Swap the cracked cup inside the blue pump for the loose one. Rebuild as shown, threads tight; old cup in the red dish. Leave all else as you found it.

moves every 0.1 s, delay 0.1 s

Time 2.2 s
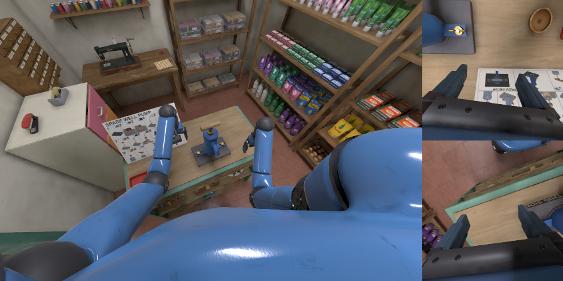C558 R562684348500600500403500476094e552650273 L451678361500600500403500476094e447635283

hold
R497496502501500500500 L497500498501501500500
R493490505504500501500 L493502494503502500500
R487479511508500502500 L484504487506503500500
R479467516512500503500 L475506479510506500500
R474460520514500504500 L469508474513508500500
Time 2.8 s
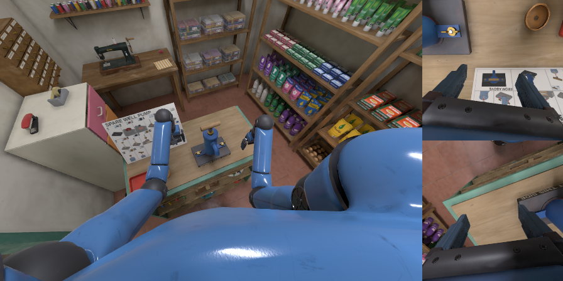C558 R557677352498600509403500476094e551650273 L445679357500600507402502480094e445638277

R472457522515500504500 L466509472514508500500
R471456523516500504500 L465509471514508501500
R471456523516500504500 L465509471514508501500
R473456523516500504500 L466508471514509501500
R473455524516499505500 L466508471514509501500
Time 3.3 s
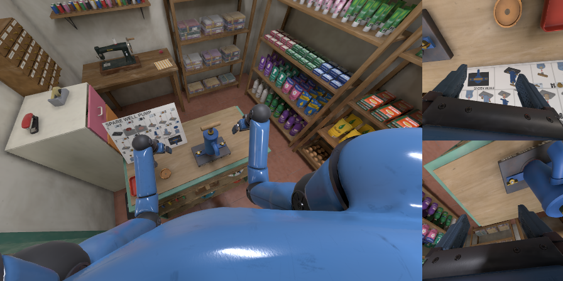C558 R542653365491592538403501476094e549649279 L427684342503594533400504497094e441650250

R470457523515497505500 L465508471514508501500
R466460521514494504467 L465508471514508500500
R465469518512490504500 L467508472514508500500
R465479514508485503500 L469507474513508501500
R468488510505482502500 L476506479510506501500
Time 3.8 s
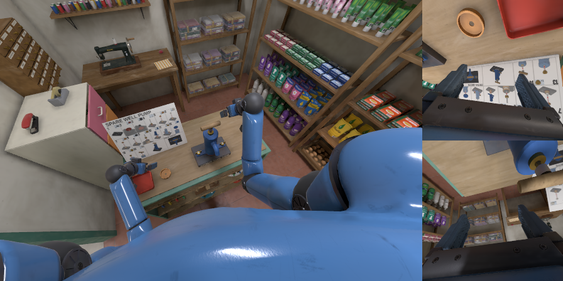C558 R524633376478579558406500465087e545646288 L408688326510582556401503514094e446652229

R472495507502481502500 L485504487507504501500
R474500504501481501500 L492502493
R475501503500481500500
R475501502500481500500 L500500500500500500500
R475502501500481501500
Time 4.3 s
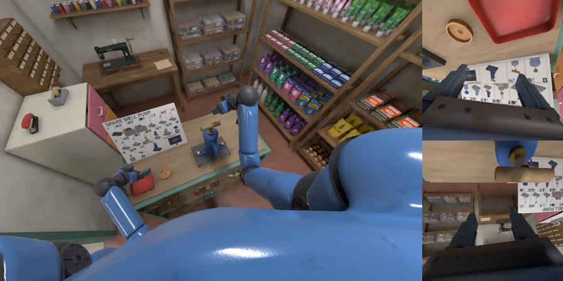C558 R508631379458577548425500434061e543643295 L401689321513577563402500520094e449652226

R475502501500482501500
R475501501500482500500
R476501502500481500500
R476502502500481500500
R476502501500481500500
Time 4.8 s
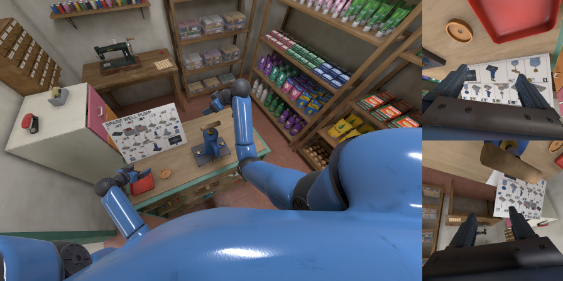C558 R495632380443577530453500411061e541639302 L401689321513577563402500520094e449652226

R477501501500481500500
R477501501500482500500
R477502501500482500500
R477502501500481501500
R477501501500481501500
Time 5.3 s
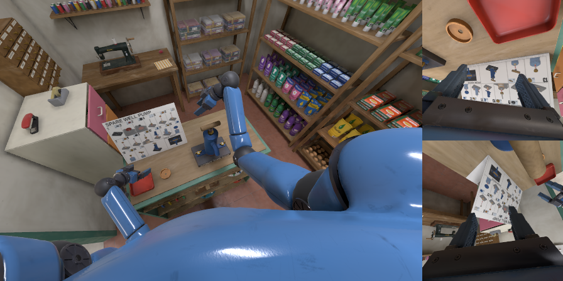C558 R481633381436577507488500401061e536632310 L401689321513577563402500520094e449652226

R478501501501482500500
R478501501501482500500
R478501501500482500500
R478501501500481500500
R481501501500484500500
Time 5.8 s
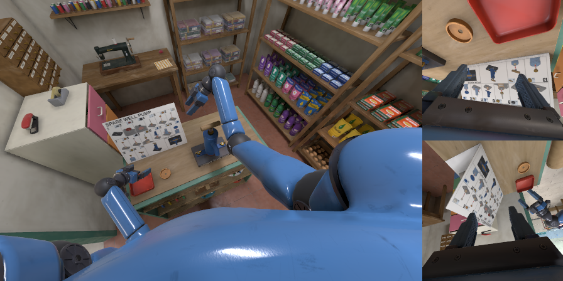C558 R469634381438576484524500403061e529622320 L401689321513577563402500520094e449652226

R485501501500488500500
R491500500500492500500
hold
hold
R501500499
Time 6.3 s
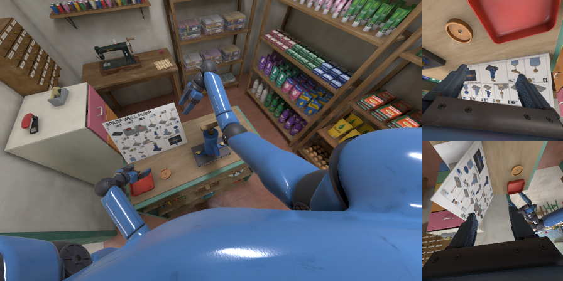C558 R463635381441576474540500408061e524614325 L402689321513577563402500520094e449652226

hold
hold
B496495500
B491487500
B485478501
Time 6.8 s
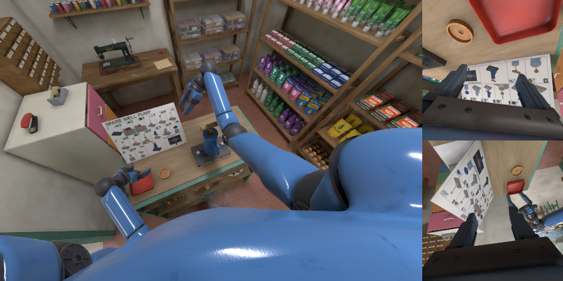C558 R464635381441577474540499408061e525614325 L402690320513577563402500520094e450652226

B480471501
B476465500
B474462500
B473461501
B474462501
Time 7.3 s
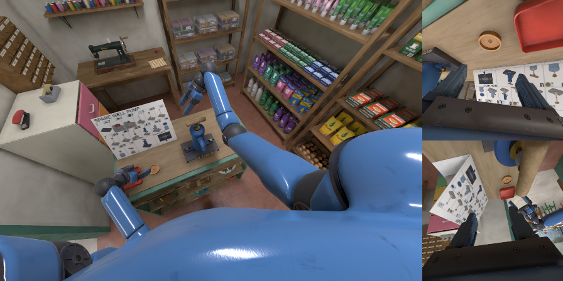C558 R463634382441576474540500408061e521614326 L401689321512577563402500520094e446652227

B476464500
B479469500
B483475501
B488482501
B494491500
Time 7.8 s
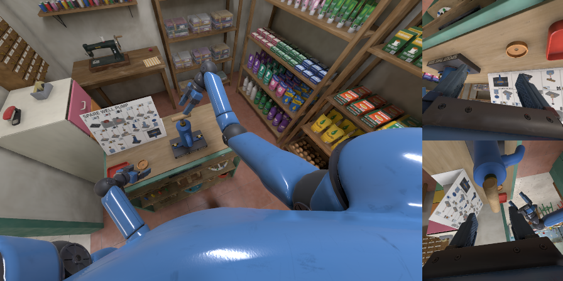C558 R463634382441576474540500408061e522614326 L401689321512577563402500520094e446652227

hold
hold
hold
hold
hold
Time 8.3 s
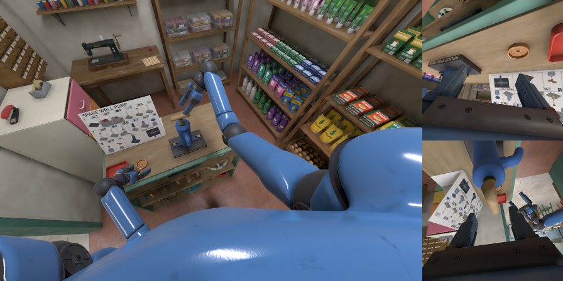C558 R464635381441577474540499408061e526614325 L402690321513577563402500520094e450652226

R503500498
R498506498
R492514497
R486523495
R484527494500501499460
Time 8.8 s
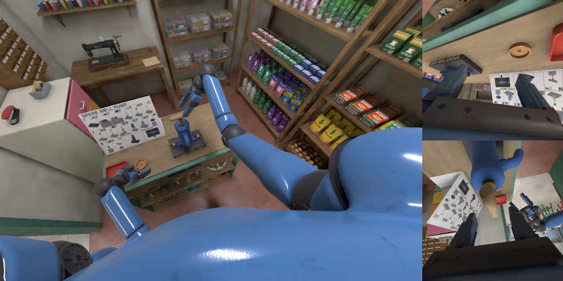C558 R461639381441576474540500408061e523615324 L401689321513577563402500520094e449652226

R487521494500501499460
R491513495500500500460
R496506497
R500502499500500500460
R500499500501500500472
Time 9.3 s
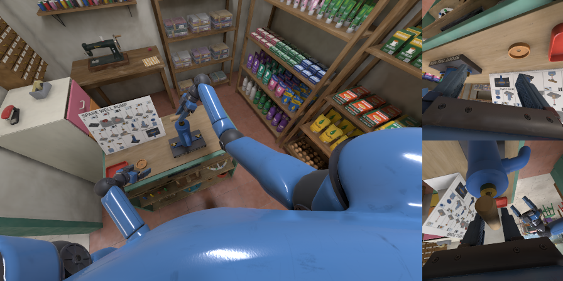C558 R456648378441577474540499408027e521618321 L401689321513577563402500520094e449652226

R500499500500500500490
R500499500500500500490
R500499500500500500490
hold
hold
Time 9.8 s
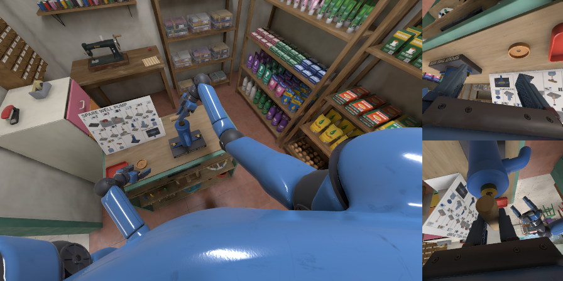C558 R456648378442577474540499408025e521618321 L402689321513577563402500520094e449652226

hold
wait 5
R500498499
hold
hold
R500495500500504501500 L503503504502502499500
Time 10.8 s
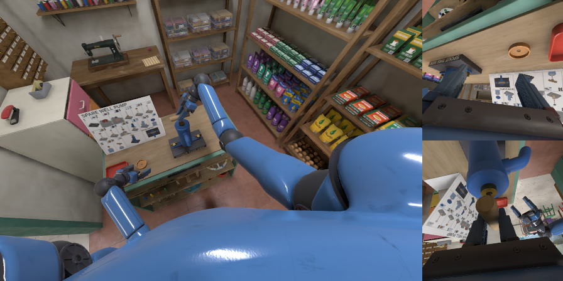C558 R456648378442577474539499408025e521618321 L402689321513577563402500520094e449652226

R500492500500508501500 L506508509504505498500
R500486500500512500500 L510515515507508497500
R500482500500516500500 L513520521510510496500
R501479500501518501500 L515522524512511496500
R501478501501518501500 L516523524512512496500
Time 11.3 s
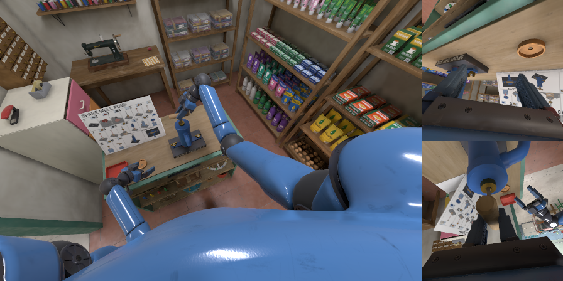C558 R455644378438577485522499402025e523622317 L406696328523569568405502531094e446652229

R500480501500518501500 L515523523512512496500
R500482500500518500500 L514521522511511496500
R500482500500518500500 L511516517508509497500
R501481500500518501500 L507510511506506498500
R501481500500518501500 L503504504
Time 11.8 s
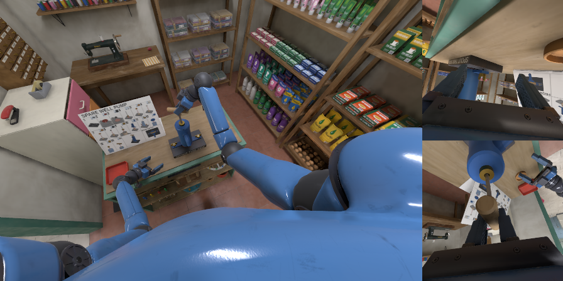C558 R456634379437577508487499401025e523628311 L413708340543553573414501550094e437651239

R501480499501518500500 L501500500
R501477499501518500500 L501499499500500500500
R501474500500518501500
R501469500500518501500 L500499499
R501462500501517500500
